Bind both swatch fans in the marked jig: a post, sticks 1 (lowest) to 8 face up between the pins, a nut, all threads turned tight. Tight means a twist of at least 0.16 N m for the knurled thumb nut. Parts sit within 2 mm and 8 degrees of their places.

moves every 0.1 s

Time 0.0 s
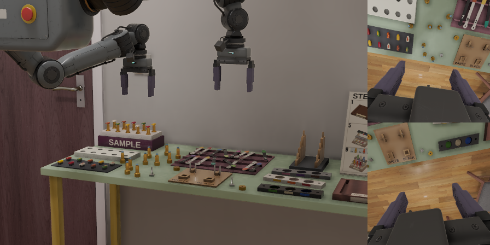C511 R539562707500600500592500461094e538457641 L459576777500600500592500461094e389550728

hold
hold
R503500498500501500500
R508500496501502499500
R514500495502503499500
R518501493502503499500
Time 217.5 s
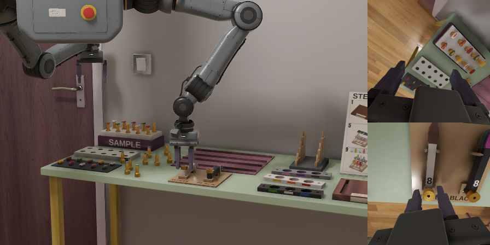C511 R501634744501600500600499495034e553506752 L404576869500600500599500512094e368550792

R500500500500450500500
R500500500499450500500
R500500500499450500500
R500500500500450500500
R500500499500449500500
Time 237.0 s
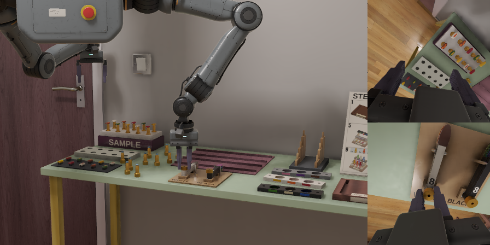C511 R501635744501600500600499494022e553506752 L404576870500600500599500512094e368550792

R501500500500532501500
R501500500500518501500
hold
hold
R501500500500501499518
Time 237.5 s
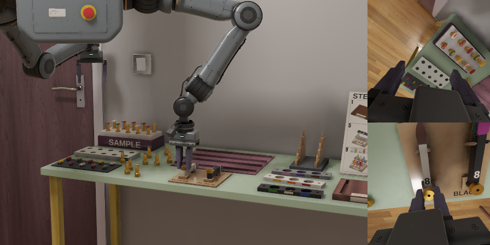C511 R501635743500600500594500466022e553506752 L404576869500600500599500512094e368550792

hold
hold
hold
R500500500
hold
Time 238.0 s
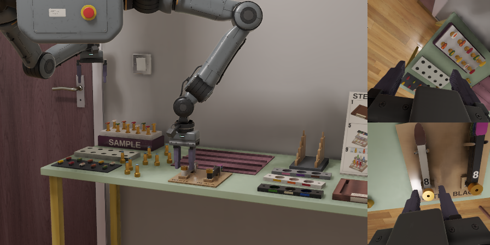C511 R501635744501600500594499466040e553506752 L405576870500600500599500512094e368550792

hold
R500491500
R500480500
R501467500
R500457500
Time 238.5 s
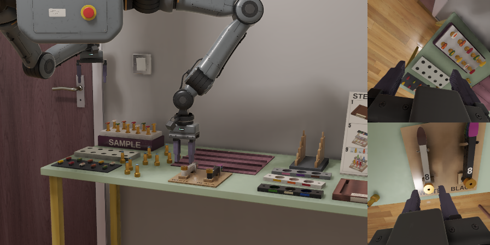C511 R501628744501600500594500466040e554500757 L404576869500600500599500512094e368550792

R500459500
R500470500
R500484500
R500495500
R500499500
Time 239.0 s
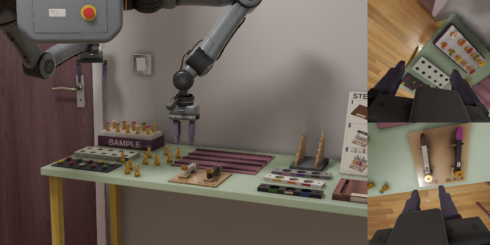C511 R501612744501600500594499466040e554490767 L405576870500600500599500512094e368550792

hold
hold
hold
hold
hold
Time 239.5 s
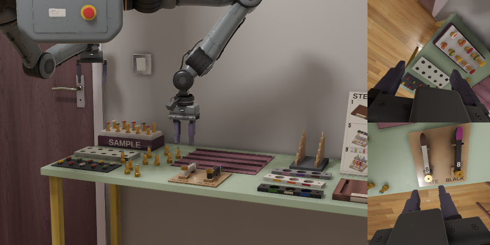C511 R501612744501600500594499466040e554490767 L404576870500600500599500512094e368550792

hold
hold
hold
hold
hold
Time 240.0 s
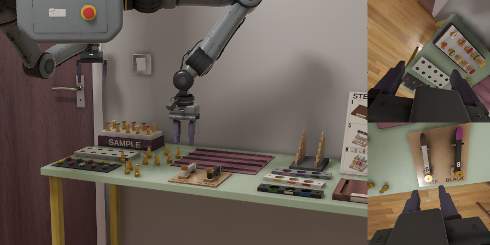C511 R501612744501600500594499466040e554490767 L404576870500600500599500512094e368550792

done
